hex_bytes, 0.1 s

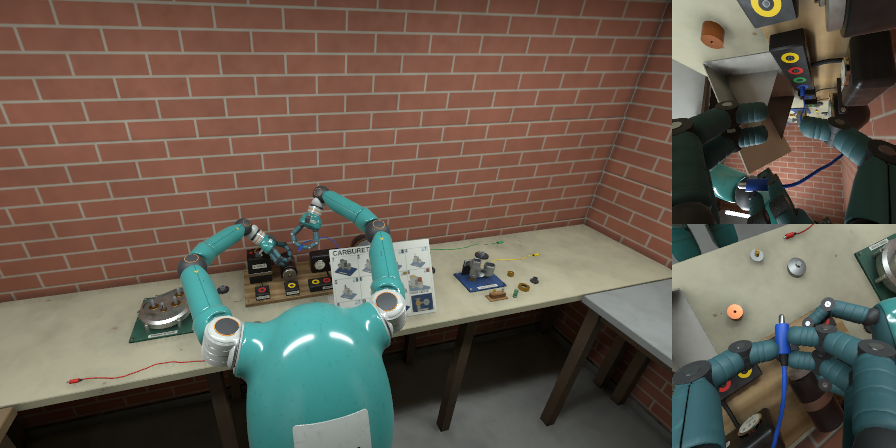R -135 729 1187, -35 80 -48, -94 -26 24, 6, tips 0 -13 130, 12 11 131, -12 9 131. L -182 797 1214, 79 61 -3, 7 -3 100, 26, tips 0 22 129, 12 -21 131, -12 -21 130. Base. Camera 971, 0 46 89, 100 -1 0

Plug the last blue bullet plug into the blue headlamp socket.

800800800800800800FFF80080080080080080080080C803800800800800800800CAB800800800800800800800800800800800800
